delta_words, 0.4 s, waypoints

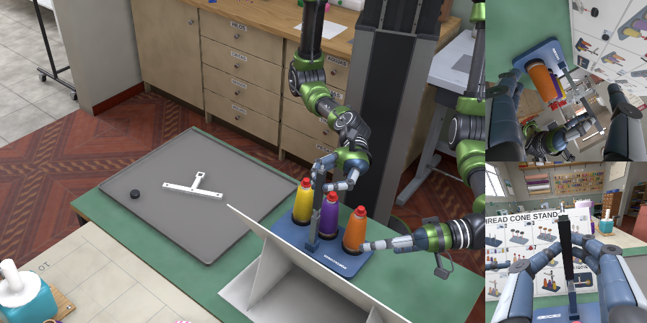R 178 733 816, -69 1 -72, -72 0 69, 9, tips 0 -13 144, 12 13 146, -12 13 147. L 311 829 715, -71 62 34, -69 -53 -49, 126, tips 0 75 145, 12 -74 147, -12 -74 147. Base. Camera 1787, 0 63 77, 100 0 0

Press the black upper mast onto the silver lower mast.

R right 1 down 5 away 1 tipaway 0 close 9t500527485i500476488m500475488 L right 0 B500500500
